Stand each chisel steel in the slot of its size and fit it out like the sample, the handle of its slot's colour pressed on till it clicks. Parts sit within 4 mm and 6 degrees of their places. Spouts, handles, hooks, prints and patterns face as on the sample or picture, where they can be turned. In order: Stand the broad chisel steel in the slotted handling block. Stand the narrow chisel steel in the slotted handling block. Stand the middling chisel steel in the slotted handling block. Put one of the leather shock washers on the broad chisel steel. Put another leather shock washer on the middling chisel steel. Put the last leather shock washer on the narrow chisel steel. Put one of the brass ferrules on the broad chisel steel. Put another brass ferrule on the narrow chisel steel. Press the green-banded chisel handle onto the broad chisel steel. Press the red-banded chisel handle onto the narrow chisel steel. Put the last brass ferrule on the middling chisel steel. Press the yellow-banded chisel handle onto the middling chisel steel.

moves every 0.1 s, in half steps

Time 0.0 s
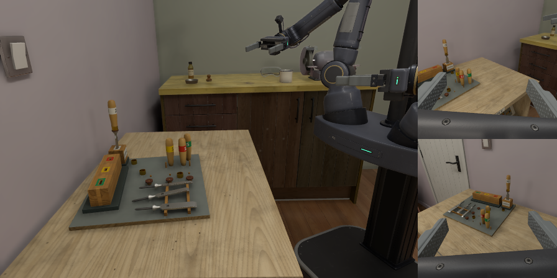C521 R549518541424521438437497577110e644460538 L583531423426508567568509573110e669465408

hold
B503502501
L502498500 B511507504
R500500498 L500500498 B522513508
B533520512
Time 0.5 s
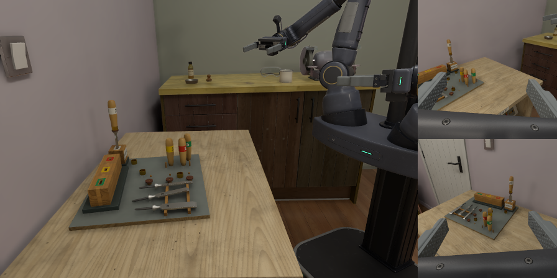C521 R545518535425520437435497576110e640460534 L580530416425508566566510574110e667465404

B542526516
B547531518
B551533519
R502498500 B555535520
B554534520
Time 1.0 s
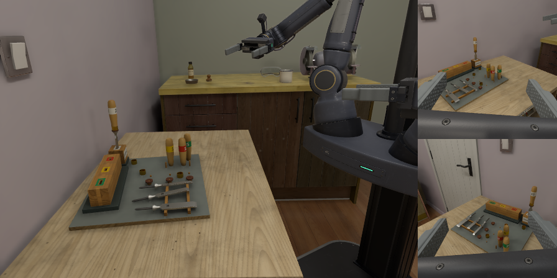C521 R524518499429521432430497572110e621460507 L568530384421508561561509579110e656465379

B552533520
B546529517
B539525515
B531519511
B520512507
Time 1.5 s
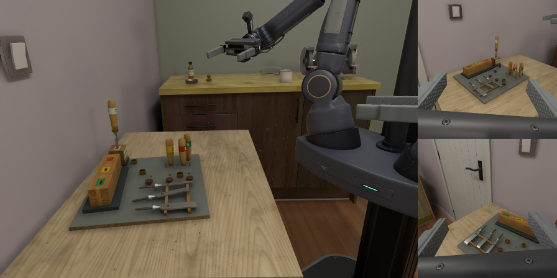C521 R510518470433521429427497568110e605460482 L560531358418508556557509582110e648465357

hold
hold
hold
hold
hold
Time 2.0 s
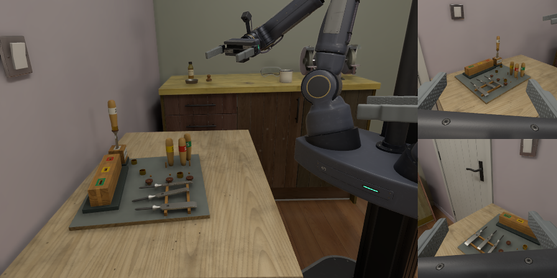C521 R509518470433521428426497568110e603460480 L560531357418508556557509582110e647465355

hold
hold
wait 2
R498504500500500498500
R494510497500500496500
R486518495503500494500
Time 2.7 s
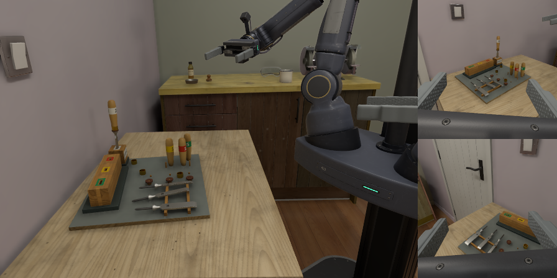C521 R509519470434522428426498568110e603460481 L560531357418508556557509582110e647465355

R483528492503500492500e475498506
R477538488505502488500e467496507
R473544486505502486500e465496513
R472550481505502484500e458498518
R472560479504500482500e452502522
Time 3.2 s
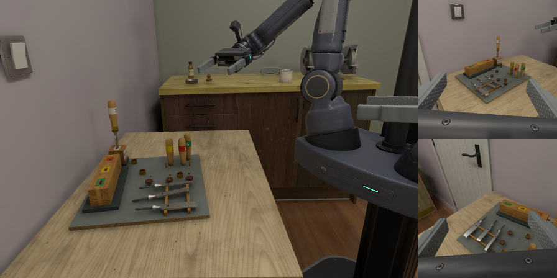C521 R502530466436532430427503568110e594460484 L560531357418508556557509582110e647465354

R472566475504500480500e447504528
R472568473504502480500e447508531
R473570467504502480500e445510535
R477572464504502478500e442514541
R481568462504502480500
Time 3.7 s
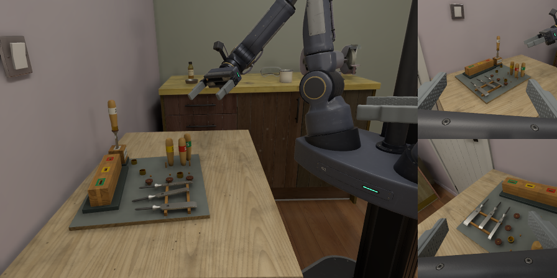C521 R494548458443545432429514569110e579462493 L560531357418508556557509582110e647465355

R486562459502500482500
R490558455500500482500e445532555
R492546455497502484500e453538560
R492536455495504486500e458544567
R494522453493504487500e462548565
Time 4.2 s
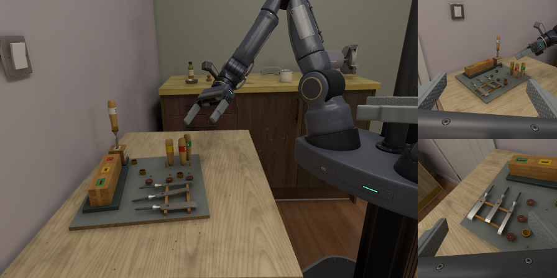C521 R491563446450553432433526570110e565471509 L560531357418508556557509582110e647465355

R496512457493506487500e468552567
R497504464495506490500e474558572
R502500476497504494500e481564575
R509500493502504498500e493568576
R513502507508504503500e505574577
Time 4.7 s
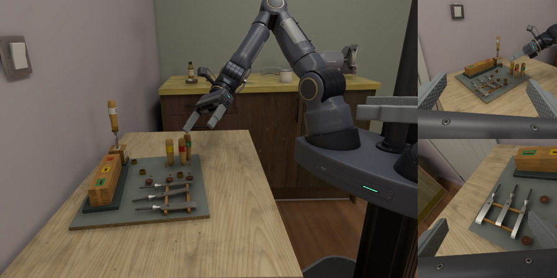C521 R490565438450555432439533572110e559487528 L559531357418508556557509582110e647465354

R514498521511502507500e516578574
R509490533511504509500e526578569
R508484541513506511500e533576563
R504478549513510513500e537574555
R501474554513512513500e542570548
